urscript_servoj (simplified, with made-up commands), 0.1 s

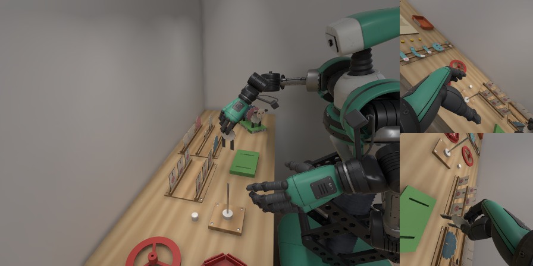R joints 92 22 -74 108 53 -80 9, 514 58 152, 37 -27 -89, 43 90 -9, 0, tips 17 42 123, 21 56 123, 5 55 121, -10 40 66, -21 39 60. L joints 5 27 69 132 76 -98 61, 366 444 237, 57 -69 -45, -69 -70 20, 96, tips 15 12 123, 21 -106 124, 4 -106 125, -13 -107 122, -28 -104 102. Torso joints 179. Base. Camera 414 872 561, 23 -86 -45, -97 -24 -4
right: servoj([1.6011, 0.3798, -1.2888, 1.8843, 0.9206, -1.3916, 0.1524])
right: rq_move(255)
right: set_thumb([0.017, 0.042, 0.123])
right: set_index([0.021, 0.056, 0.123])
right: set_middle([0.005, 0.055, 0.121])
right: set_ring([-0.010, 0.040, 0.066])
right: set_little([-0.021, 0.039, 0.060])
left: servoj([0.0865, 0.4750, 1.2103, 2.3057, 1.3265, -1.7116, 1.0684])
left: rq_move(0)
left: set_thumb([0.015, 0.012, 0.123])
left: set_index([0.021, -0.106, 0.124])
left: set_middle([0.004, -0.106, 0.125])
left: set_ring([-0.013, -0.107, 0.122])
left: set_little([-0.028, -0.104, 0.102])
set_torso([0.179])
set_base([0.000, 0.000, 0.0000])

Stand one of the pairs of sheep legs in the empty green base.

right: servoj([1.5715, 0.3919, -1.3171, 1.9397, 0.9638, -1.3115, 0.0620])
right: set_thumb([0.017, 0.049, 0.120])
right: set_index([0.021, 0.052, 0.122])
right: set_middle([0.005, 0.052, 0.120])
left: servoj([0.0860, 0.4741, 1.2102, 2.3058, 1.3260, -1.7113, 1.0679])
set_base([0.000, 0.000, -0.0002])
